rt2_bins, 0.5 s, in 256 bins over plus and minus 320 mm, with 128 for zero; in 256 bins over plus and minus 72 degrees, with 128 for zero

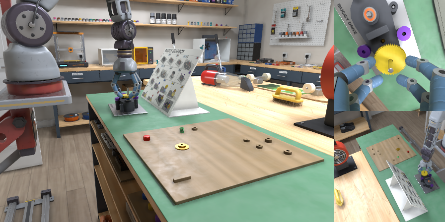R 540 78 85, -1 -3 -100, 89 -46 1, 49, tips 18 -30 147, 18 35 146, -18 20 145, -18 -20 145. Base. Camera 287 -894 289, 40 88 -27, 91 -41 0

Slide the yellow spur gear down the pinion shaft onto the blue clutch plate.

0 128 128 128 128 128 128 147 128 125 129 128 132 129 128 129 128 128 127 128 128 128 128
